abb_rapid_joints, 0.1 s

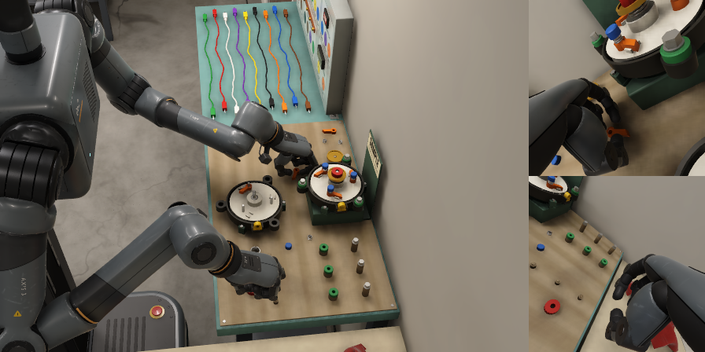R joints -17 32 -6 141 17 -82 24, 429 -280 116, 0 0 -100, 100 1 0, 4, tips 18 32 108, 25 61 109, 6 44 75, -13 40 66. L joints 13 19 -38 101 -7 -77 56, 560 114 8, 1 0 -100, -98 -19 -1, 6, tips 17 -31 108, 25 -62 109, 6 -44 75, -13 -40 67. Torso joints 725. Base. Camera 367 -922 1148, 7 67 -74, 99 -10 1
T_ROB_R: MoveAbsJ [-16.5,32.3,-6.3,141.4,17.0,-81.5,24.3], vmax, fine, tool0;
T_ROB_R: g_MoveTo 3.5;
T_ROB_R: Set_thumb [17.7,32.2,107.8];
T_ROB_R: Set_index [25.2,60.9,109.0];
T_ROB_R: Set_middle [5.6,43.6,74.5];
T_ROB_R: Set_ring [-13.1,40.1,66.3];
T_ROB_L: MoveAbsJ [13.3,19.1,-37.8,100.7,-7.1,-76.5,55.9], vmax, fine, tool0;
T_ROB_L: g_MoveTo 6.0;
T_ROB_L: Set_thumb [17.0,-30.5,107.6];
T_ROB_L: Set_index [25.3,-62.1,109.0];
T_ROB_L: Set_middle [5.6,-44.0,74.7];
T_ROB_L: Set_ring [-13.1,-40.3,66.7];
Set_torso [725.3];
Set_base [0.0,0.0,0.0];

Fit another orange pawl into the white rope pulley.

T_ROB_R: g_MoveTo 3.7;
T_ROB_R: Set_thumb [17.8,31.7,107.9];
T_ROB_R: Set_index [24.9,60.2,109.2];
T_ROB_R: Set_middle [5.6,43.6,74.7];
T_ROB_R: Set_ring [-13.2,40.1,66.4];
T_ROB_L: MoveAbsJ [13.1,19.0,-38.0,100.0,-7.4,-75.6,56.2], vmax, fine, tool0;
T_ROB_L: g_MoveTo 6.3;
T_ROB_L: Set_thumb [17.1,-30.6,107.6];
T_ROB_L: Set_index [25.7,-62.1,108.9];
T_ROB_L: Set_middle [5.6,-44.0,74.8];
T_ROB_L: Set_ring [-13.1,-40.3,66.8];
